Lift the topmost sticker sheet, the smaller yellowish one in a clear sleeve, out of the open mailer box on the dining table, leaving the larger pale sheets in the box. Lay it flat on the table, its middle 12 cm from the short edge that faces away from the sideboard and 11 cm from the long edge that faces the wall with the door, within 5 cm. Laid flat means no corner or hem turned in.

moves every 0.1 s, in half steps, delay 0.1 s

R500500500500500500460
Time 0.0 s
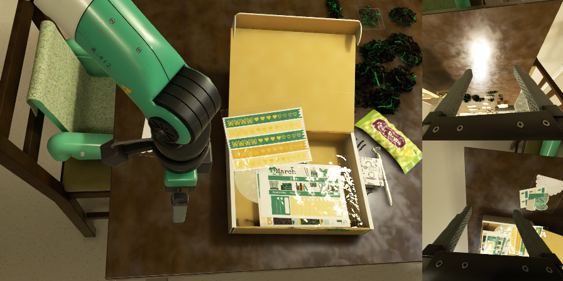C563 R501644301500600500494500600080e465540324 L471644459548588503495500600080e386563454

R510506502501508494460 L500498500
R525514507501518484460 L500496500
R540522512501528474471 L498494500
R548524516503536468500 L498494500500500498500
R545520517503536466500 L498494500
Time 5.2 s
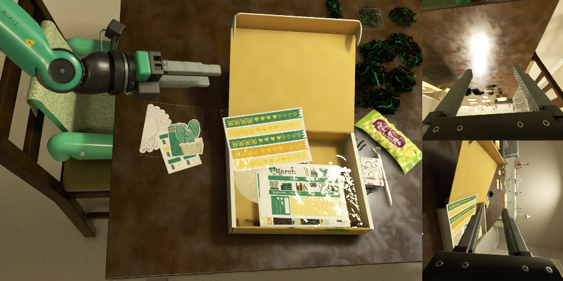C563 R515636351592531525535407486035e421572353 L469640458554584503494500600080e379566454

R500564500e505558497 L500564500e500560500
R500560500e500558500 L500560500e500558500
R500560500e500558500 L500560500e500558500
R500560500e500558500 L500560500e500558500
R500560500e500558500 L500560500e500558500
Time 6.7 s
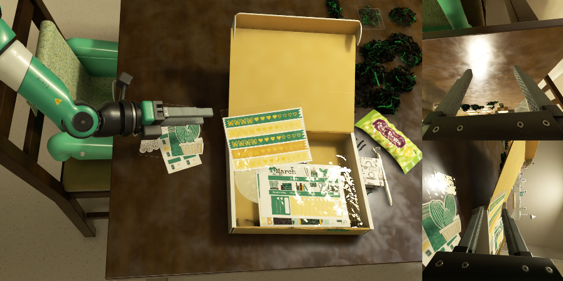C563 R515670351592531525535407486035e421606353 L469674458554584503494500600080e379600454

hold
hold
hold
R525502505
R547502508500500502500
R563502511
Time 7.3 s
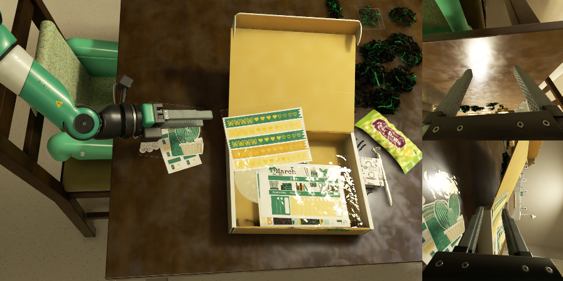C563 R516672351592531525535407486035e420609353 L469676458554584503494500600080e379602454

R561502512
R547502512500500500500
R533502509
hold
hold
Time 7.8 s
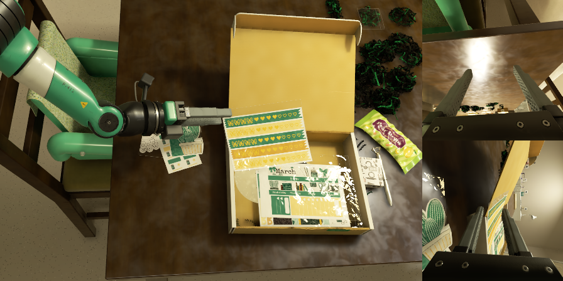C563 R526672353592531525535407486035e430607350 L469676458554584503494500600080e379602454

hold
hold
hold
R500500500500500500464
hold
hold
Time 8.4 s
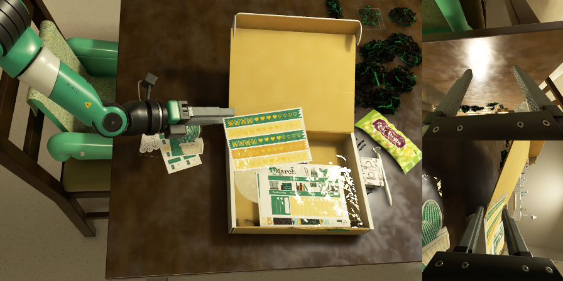C563 R527672353592531525535407486030e432607350 L469676458554584503494500600080e379602454

hold
hold
hold
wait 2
R498476498497498493500
R496450497495498485500
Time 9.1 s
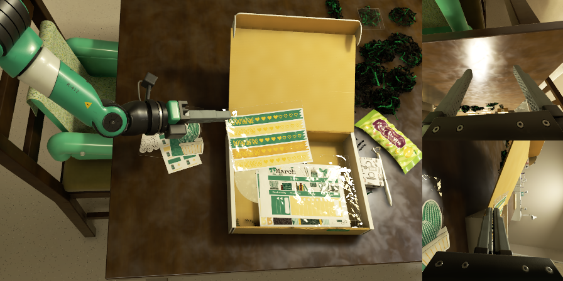C563 R527672353592531525535407486001e432607350 L469676458554584503494500600080e379602454

R491412492493496474500
R484382487493494466500
R476362479492494462500
R467356473492494460500
R460364467493492464500
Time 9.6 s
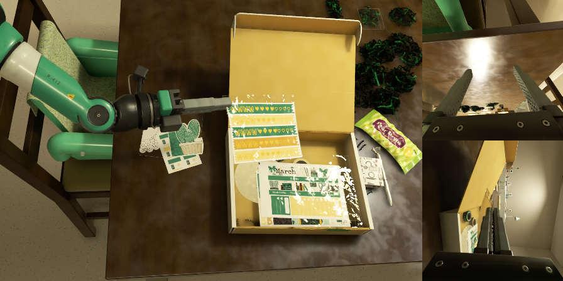C563 R525654351595516527519402491001e421609353 L469676458554584503494500600080e379602454

R458380465492492470500
R467416473494492478500
R481450484
hold
hold
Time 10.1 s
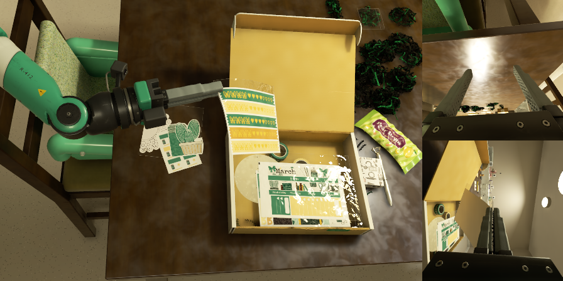C563 R518636346595502530504400496001e414609357 L469676458554584503494500600080e379602454

hold
hold
R500500500
hold
hold
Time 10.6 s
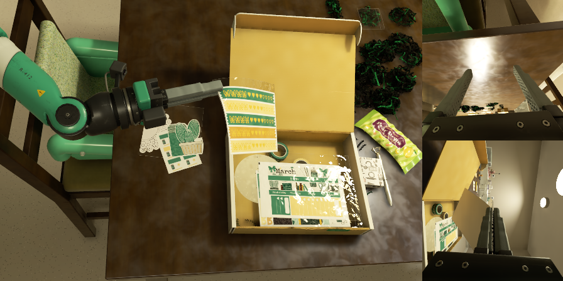C563 R518635346595501531503400496001e414609357 L469676458554584503494500600080e379602454

hold
hold
hold
hold
R476494479498500500500
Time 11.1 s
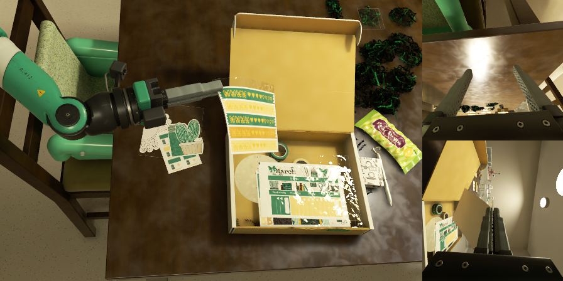C563 R518635346595501531503400496001e414609357 L469676458554584503494500600080e379602454

R449488459496498499500
R422486433494498499500
R408488420494496499500
R402492410494496499500
R401498404494496499500
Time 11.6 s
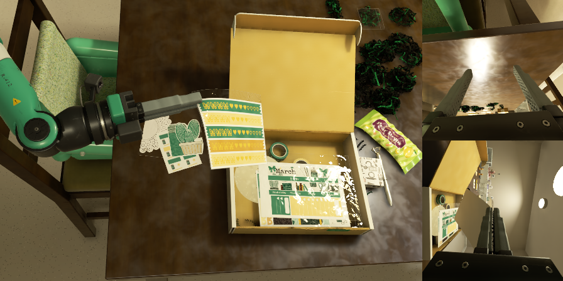C563 R507633336595502532502400499001e413609359 L469676458554584503494500600080e379602454

R404514399493496505500
R411534398491496513500
R420564404491496523500
R428588412490498531500 L500500500500500498500
R435612429488498538500
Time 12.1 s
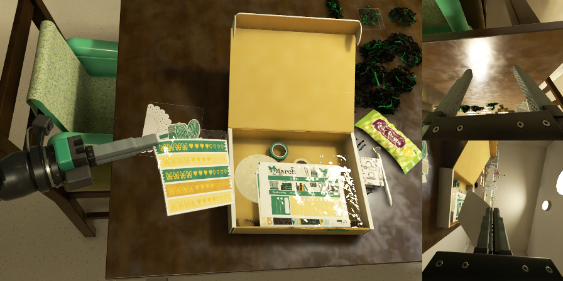C563 R491638317594509534508400504001e417609350 L469676458553584503494500600080e379602454

R439626449487498544500
R446636466484498546500
R451638480484498548500
R459636490482498547500
R464630495482498547500
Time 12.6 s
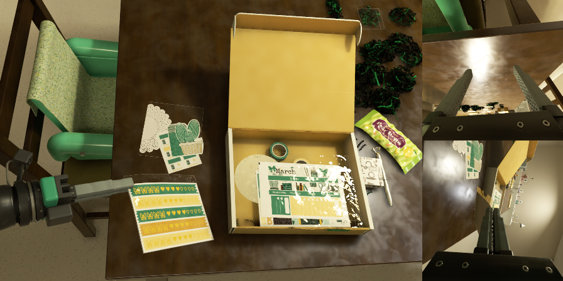C563 R480662309587537533535407513001e418607338 L469676458554584503494500600080e378602454

R472612498483498543500
R478592499484498538500
R485568501488498528500
R489550502492500521500
R494530501495500513500
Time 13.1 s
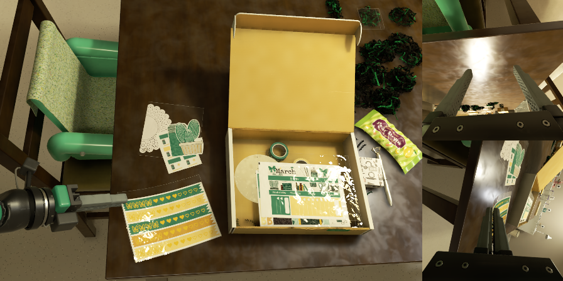C563 R475681308575560529556420522001e419606336 L469676458554584503494500600080e378602454

hold
hold
hold
hold
R498498500500500502525
R494496499
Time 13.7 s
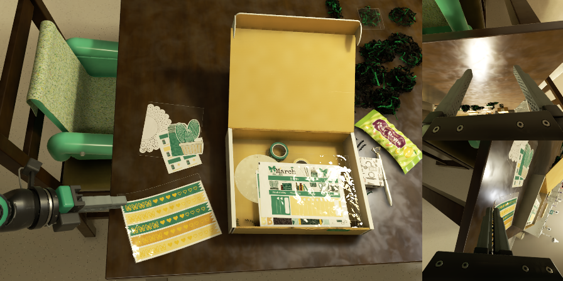C563 R475684308572564528559423523001e420606336 L469676458554584503494500600080e378602454

R481494494
R466486487
R451468482
R443444478502498500500
R448416477502494498500
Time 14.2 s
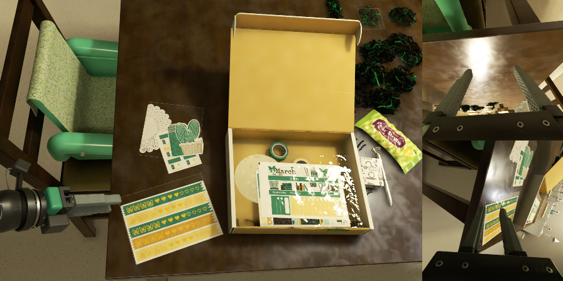C563 R469681306572564528560423523026e418607337 L469676458554584503494500600080e378602454

R457400479503490495500
R472418486
hold
R494478499
hold
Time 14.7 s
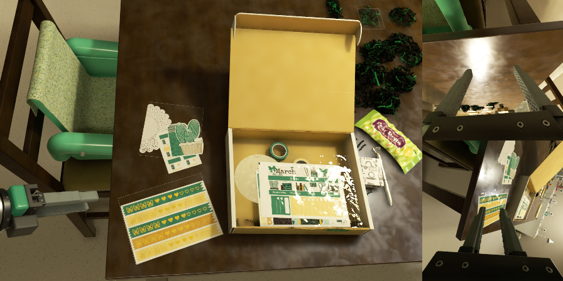C563 R463667303572562531557422524026e416607339 L469676458554584503494500600080e378602454

hold
hold
hold
hold
hold
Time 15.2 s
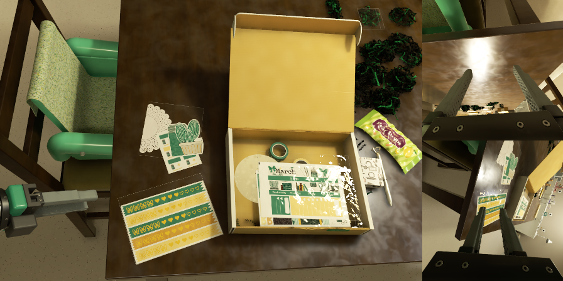C563 R463667303572562532557422525026e416607339 L469676458554584503494500600080e378602454

hold
hold
hold
hold
hold
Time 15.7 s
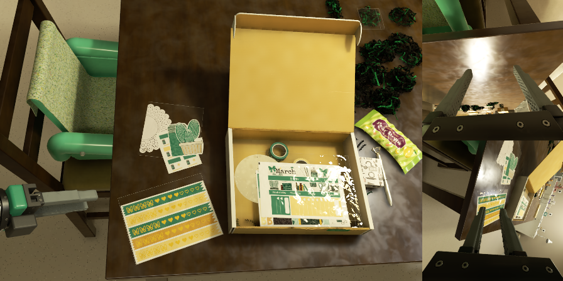C563 R463667303572562532557422525026e416607339 L469676458554584503494500600080e378602454

done
